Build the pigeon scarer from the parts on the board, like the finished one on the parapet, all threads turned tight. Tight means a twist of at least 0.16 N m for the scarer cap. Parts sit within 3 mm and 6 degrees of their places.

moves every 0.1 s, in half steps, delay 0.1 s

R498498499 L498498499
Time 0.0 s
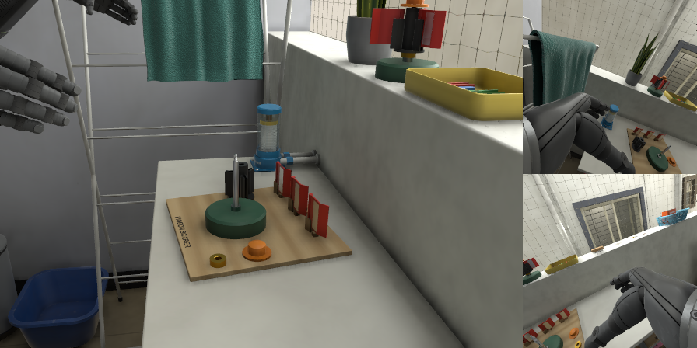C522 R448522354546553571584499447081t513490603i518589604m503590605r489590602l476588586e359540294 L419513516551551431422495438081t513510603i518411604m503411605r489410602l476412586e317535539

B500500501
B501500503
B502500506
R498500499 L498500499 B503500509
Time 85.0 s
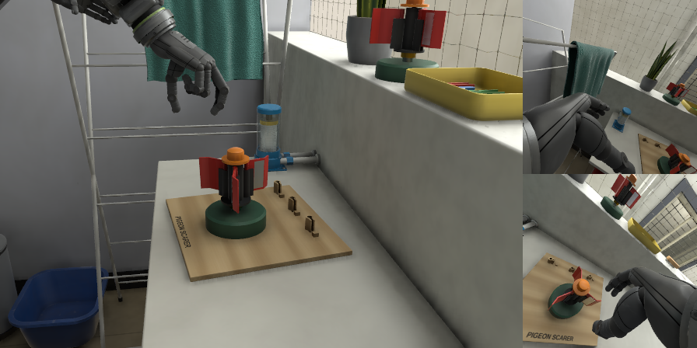C522 R474543428500600500600500494048t512509604i520570605m505570605r492534555l482533550e440481356 L409513518563551441434495425081t513510603i518411604m503411605r489410602l476412586e304532539

done
